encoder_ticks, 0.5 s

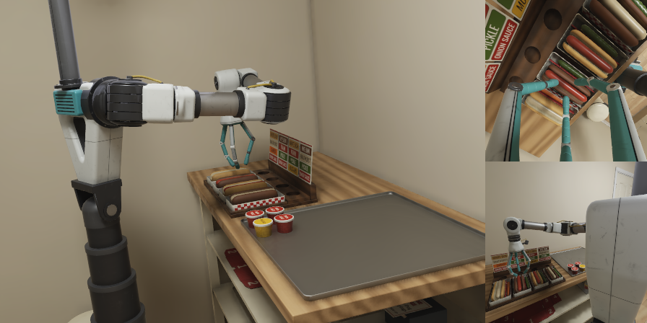R joints 82 29 -76 93 -101 100 84, 524 -47 102, 4 -3 -100, -92 38 -4, 39, tips 0 -25 199, 23 13 200, -23 13 200. Torso joints 385. Base. Camera -625 -1296 504, 67 71 -23, 71 -70 -10
2976,2379,1183,3102,899,3187,3004,39,0,-25,199,23,13,200,-23,13,200,385,0,0,2048

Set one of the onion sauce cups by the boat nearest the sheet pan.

2967,2396,1199,3105,923,3192,3064,39,0,-25,199,23,14,200,-23,13,200,385,0,0,2048
